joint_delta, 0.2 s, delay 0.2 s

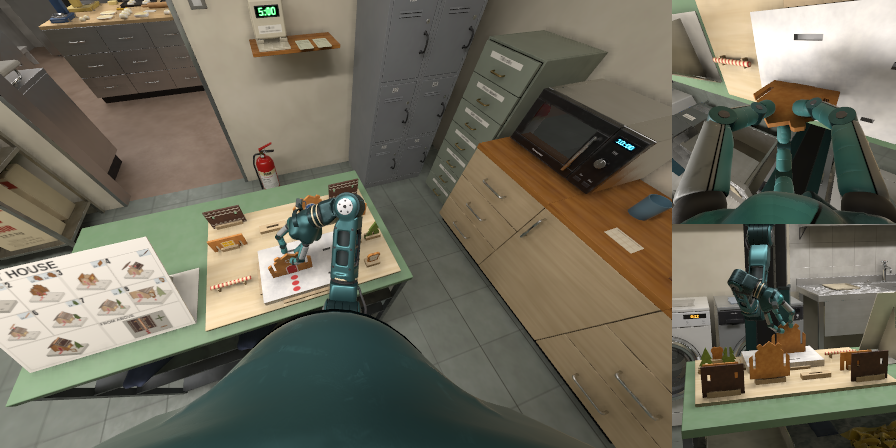R joints 6 21 111 73 -110 147, 426 123 145, -20 43 -88, -28 -88 -37, 26, tips 0 -21 152, 18 10 152, -19 11 152. Torso joints 665. Base. Camera 103 -1 730, 59 -1 -81, -2 -100 0

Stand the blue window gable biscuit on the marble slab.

R468576488431486522509t500495500i505503500m496502500 B500500500
